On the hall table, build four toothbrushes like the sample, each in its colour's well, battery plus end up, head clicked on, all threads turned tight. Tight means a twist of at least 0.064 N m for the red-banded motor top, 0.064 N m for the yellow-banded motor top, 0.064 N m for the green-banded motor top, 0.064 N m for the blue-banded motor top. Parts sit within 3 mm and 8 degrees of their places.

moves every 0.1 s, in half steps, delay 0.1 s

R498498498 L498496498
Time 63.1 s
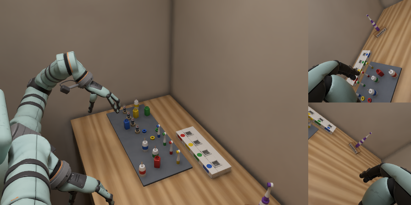C533 R458638346500600500600500500081t513490603i518589604m503590605e458580276 L453628434500600500400500501081t513510603i518411604m503411605e380624472

R496492498 L496492498
R496482498e484474498 L494482497e494482499
R494468497500500498500e474452497 L494468497500500498500e488464500
R492456497e472442498 L492456497e488450500
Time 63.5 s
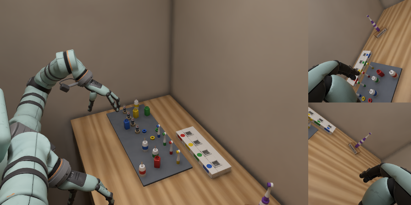C533 R458634346500600500600500500081t513490603i518589604m503590605e454574275 L453625434500600500400500501081t513510603i518411604m503411605e379620472

R494450497e472440497 L492448497e492444501
R496444498e470438494 L496442498e496440500
R500450498e476446497 L500448498e494444499
R500458498e482454498 L500458498e494450501
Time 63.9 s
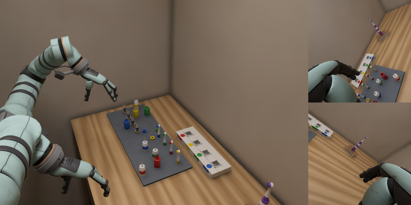C533 R457623346501600500600499500081t513490603i518589604m503590605e448561274 L451613434500600500400500501081t513510603i518411604m503411605e377607472

R500458498e484454500 L500458498e494454501
R498456498e482452500 L498456498e494452501
R498458498e484454500 L496456498e492452501
R498460498e486456500 L496458498e494454499
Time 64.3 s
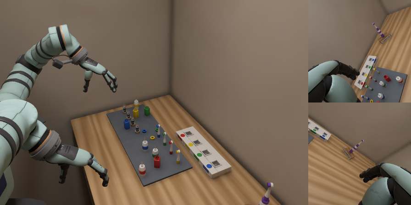C533 R457614346501600500600499500081t513490603i518589604m503590605e444550274 L452604434500600500400500501081t513510603i518411604m503411605e376597472

R498460498e486456500 L500458498e496454500
R498458498e486456500 L500458498e498454500
R500458496e486456500 L500458496e496456500
R500460498e488458500 L499460496e498456500
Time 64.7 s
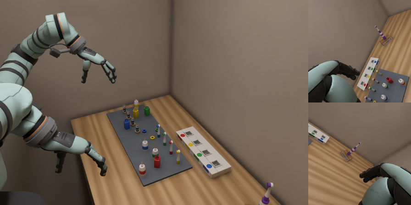C533 R458605346500600500600500500081t513490603i518589604m503590605e440540274 L452595434500600500400500501081t513510603i518411604m503411605e375586472

R498462498e490460501 L498460498e498458500
R498464498e490458503 L498462498e498460500
R500470498e492460503 L500470498e496464501
R500482498e496472503 L500482498e498476502
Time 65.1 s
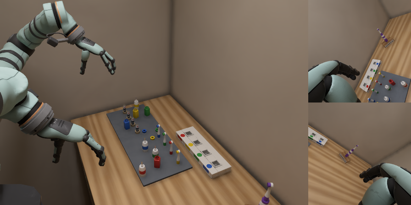C533 R458597346501600500600499500081t513490603i518589604m503590605e438531274 L452588434500600500400500500081t513510603i518411604m503411605e375577472

Re500490502 Le502494500
hold
L500496498500500500500
R498494498 L498494498
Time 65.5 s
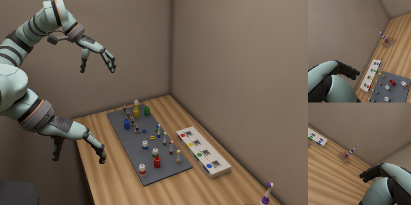C533 R458597346500600500600500500081t513490603i518589604m503590605e438530274 L453588434500600500400500501081t513510603i518411604m503411605e375576472

hold
B503500499
B513501494
R500498498500500502500 B527502486
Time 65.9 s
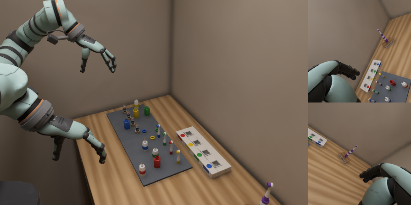C533 R459597345501600500600499499081t513490603i518589604m503590605e440530274 L454587434501600500400501501081t513510603i518411604m503411605e378576472

B541502480
B549502477
B549502477
R505496495 B542502479
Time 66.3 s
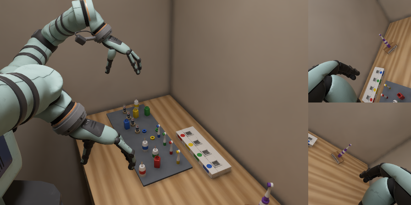C533 R482598340499600500600501492081t513490603i518589604m503590605e455531270 L483588429499600500400499508081t513510603i518411604m503411605e407576472

B531502485
L470488498500500498500 B515501493
hold
hold
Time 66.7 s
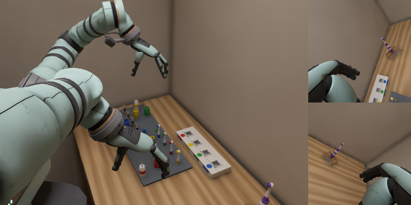C533 R489597337500600500599500490081t513490603i518589604m503590605e461529268 L493588426500600500401500511081t513510603i518411604m503411605e418577472

hold
L513500496
hold
hold
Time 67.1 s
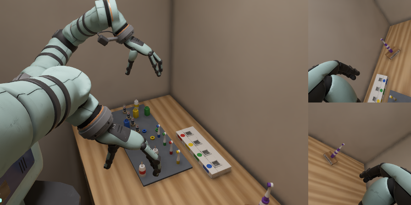C533 R488597337500600500599500490081t513490603i518589604m503590605e461530268 L492588426500600500401500511081t513510603i518411604m503411605e418576471

hold
hold
hold
hold
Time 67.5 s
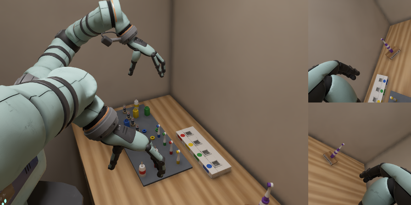C533 R488597338500600500599500490081t513490603i518589604m503590605e461530268 L492588426500600500401500511081t513510603i518411604m503411605e418576472

Lm500503500
Li498500500m500520498
Li496500500m500543483
Li496500500m501546463
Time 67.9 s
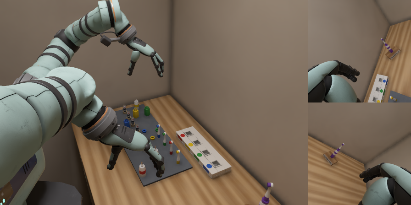C533 R489597337500600500599500490081t513490603i518589604m503590605e461530268 L492588426500600500401500511075t513510603i516411604m503434602e419576472

Li497500500m502529463
Lm501511478
hold
Lm500501495
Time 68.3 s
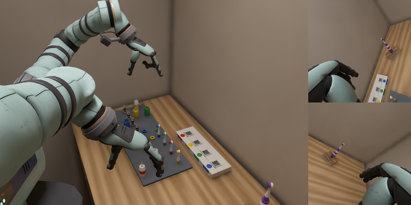C533 R489597338500600500599500490081t513490603i518589604m503590605e461530268 L492588426500600500401500511061t513510603i513411604m505463566e418576472

L500498498
L500512504
L501552522
L499606540502502502500
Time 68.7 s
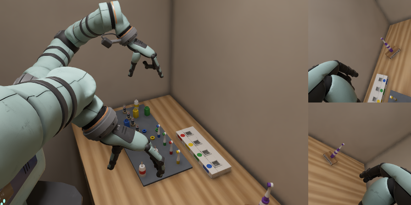C533 R489597337500600500599500490081t513490603i518589604m503590605e461530268 L493593428500600500401500511061t513511603i513411604m505463562e416580472

L491646541502508502500
L483654522500514500500
L478626501498514498500
R499498496 L483572490500510496500
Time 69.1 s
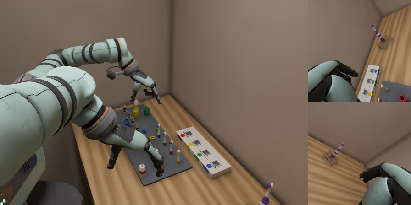C533 R489597338500600500599500490081t513490603i518589604m503590605e461530268 L490625434499600500402499519061t513511603i513411604m505464562e405600472

L491524491
hold
hold
L498496500
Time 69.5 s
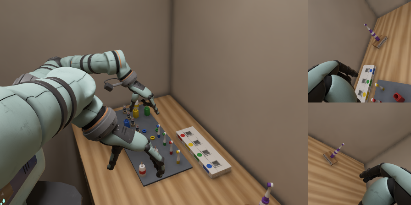C533 R489597337500600500599500490081t513490603i518589604m503590605e461530268 L489628433500600500402500521061t513511603i513411604m505464562e403603471

hold
hold
L496494498
L497492496
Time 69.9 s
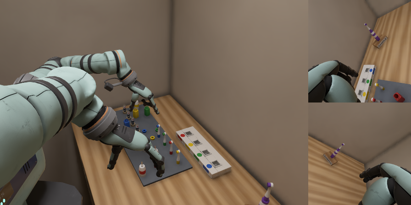C533 R489597338500600500599500490081t513490603i518589604m503590605e461530268 L489628433500600500402500521061t513511603i513411604m505464562e403603471

hold
hold
hold
Le496494501
L496496500e494486501
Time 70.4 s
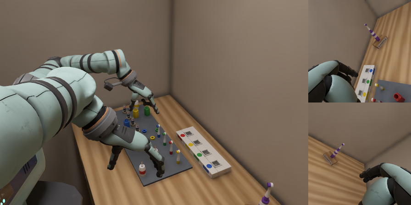C533 R489597338500600500599500490081t513490603i518589604m503590605e461530268 L489628433500600500402500521061t513511603i513411604m505464562e403602471

L496496500e492466503
Le489446505
Le492446501
L499496496e496462501
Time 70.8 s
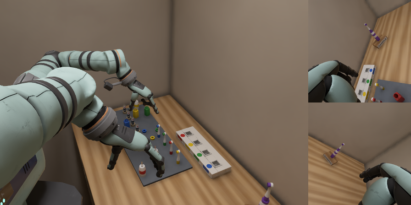C533 R489597338500600500599500490081t513490603i518589604m503590605e461530268 L489628433500600500402500521061t513511603i513411604m505464562e401592472

hold
hold
hold
hold
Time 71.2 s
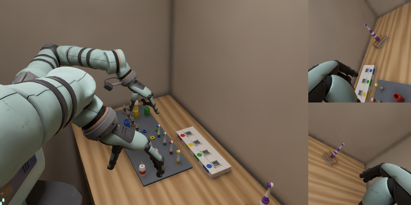C533 R489597338500600500599500490081t513490603i518589604m503590605e462530268 L489628433500600500402500521061t513511603i513411604m505464562e401590472

L495484505500502500500t500496501i500504501
L490474519500506500500t500490501i500509501
L476482545500514500500t500488501i500512501
L464494574500522500500t500487500i500513500
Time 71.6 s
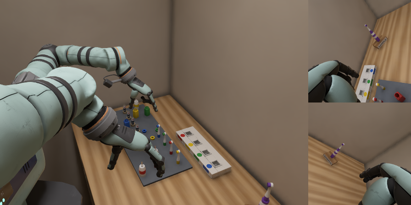C533 R489597337500600500599500490081t513490603i518589604m503590605e462530268 L488625436500600500403500524050t513504605i513418605m505464562e397593471

L459502590500526500500t500489500i500513500
L458508593500528500500t500488500i500512500
L458514593502528500500t500493500i500506500
L458522592502528500500t501479497i501519497m500500498
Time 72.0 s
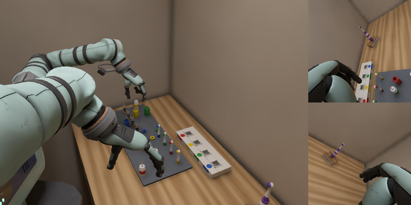C533 R489597338500600500599500490081t513490603i518589604m503590605e462530268 L479627456501600499410501543028t513489605i513434605m505464562e388601467

L460532590502528500500t500498500i500502500m501500500
L463542586502528502500t500498500i500503500
L466554580502528502500t499506501i499493501m500500501
L469564573502528500500
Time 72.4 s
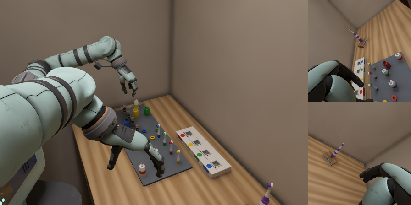C533 R489597337500600500599500490081t513490603i518589604m503590605e462530268 L471635476501600499421501562018t513482604i513440605m506464562e388606467

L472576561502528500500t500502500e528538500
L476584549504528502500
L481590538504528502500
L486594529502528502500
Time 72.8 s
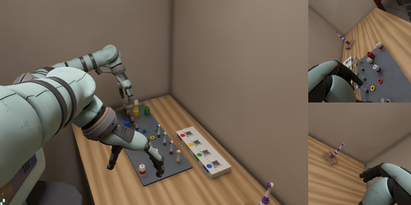C533 R489597338500600500599500490081t513490603i518589604m503590605e461530268 L465653489501600499436501577022t513485604i513437605m505464562e395614466

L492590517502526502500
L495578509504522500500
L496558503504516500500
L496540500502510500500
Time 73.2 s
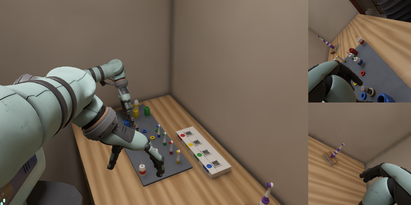C533 R489597338500600500599500490081t513490603i518589604m503590605e461530268 L464673493501600499451501587022t513485604i513437605m505464562e404622465

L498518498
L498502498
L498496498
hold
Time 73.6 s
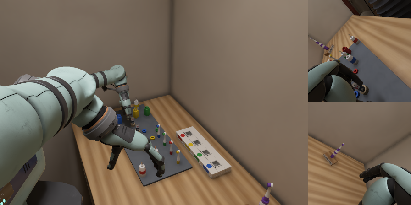C533 R489597337500600500599500490081t513490603i518589604m503590605e461530268 L464677493500600500454500589022t513485604i513437605m505464562e405623465

hold
hold
L496484500500498500500
L496474500500494500500
L494480503500482500500
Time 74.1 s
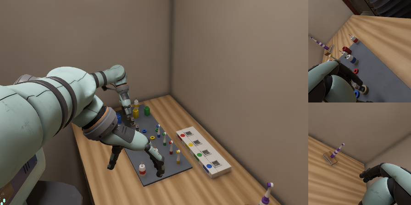C533 R489597338500600500599500490081t513490603i518589604m503590605e461530268 L464675493500600500453500588022t513485604i513437605m505464562e404622465

L489492507500470500500
L489496507500466500500
L487496506500464498500
L487498506500464498500
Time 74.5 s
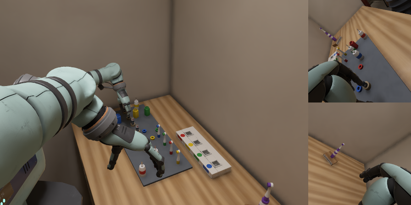C533 R489597338500600500599500490081t513490603i518589604m503590605e461530268 L462674494500600500435500576022t513485604i513437605m505464562e397623463

L489498509500464500500
L489496509500464500500
L487496506500464500500e472514482
L489496507500464500500
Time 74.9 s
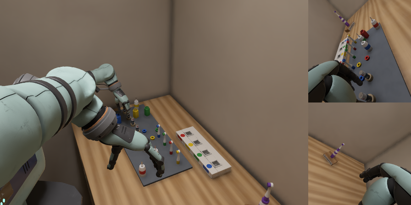C533 R489597338500600500599500490081t513490603i518589604m503590605e461530268 L460674497500600500416500555022t513485604i513437605m505464562e390625460

L489498509500464500500
L489498507500464498500
L489496507502464498500
L489498507500464500500
